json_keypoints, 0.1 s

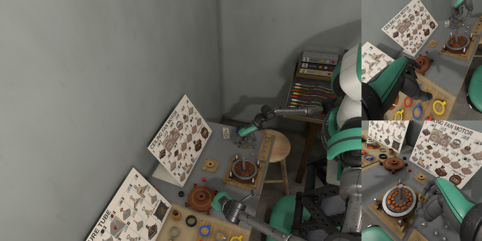R 420 -57 115, -11 39 -91, 97 25 0, 9, tips 18 30 107, 18 63 108, 6 45 64, -10 42 57, -22 41 52. L 399 322 187, -11 -14 -98, -82 58 1, 55, tips 15 1 124, 15 -94 125, 6 -43 74, -10 -40 66, -22 -39 59. Base. Camera 238 836 1235, 37 -62 -70, -91 -39 -13
{"right": {"points": [432.7, -104.1, 224.3, 406.1, -60.6, 114.7, 433.8, -53.4, 114.6], "thumb": [18.5, 30.0, 106.6], "index": [18.0, 62.5, 108.0], "middle": [6.4, 44.9, 63.7], "ring": [-9.8, 42.0, 57.5], "little": [-21.6, 41.4, 51.8]}, "left": {"points": [411.9, 338.9, 305.3, 368.2, 343.2, 187.6, 429.2, 299.9, 187.0], "thumb": [15.0, 1.1, 124.5], "index": [14.8, -94.1, 125.5], "middle": [6.0, -43.1, 73.8], "ring": [-10.0, -40.1, 65.8], "little": [-21.6, -38.8, 59.4]}, "base": [0.0, 0.0, 0.000]}

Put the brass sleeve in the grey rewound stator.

{"right": {"points": [431.6, -63.3, 246.0, 406.6, -19.3, 136.4, 431.2, -12.9, 136.4], "thumb": [17.5, 31.0, 105.6], "index": [18.8, 58.5, 105.9], "middle": [6.5, 44.8, 65.8], "ring": [-10.5, 41.8, 57.6], "little": [-21.1, 40.8, 52.5]}, "left": {"points": [411.6, 338.8, 305.5, 367.9, 343.0, 187.8, 428.9, 299.8, 187.3], "thumb": [15.1, 1.5, 124.8], "index": [14.7, -94.2, 125.5], "middle": [6.1, -43.8, 73.2], "ring": [-10.1, -40.7, 65.0], "little": [-21.3, -38.8, 59.4]}}
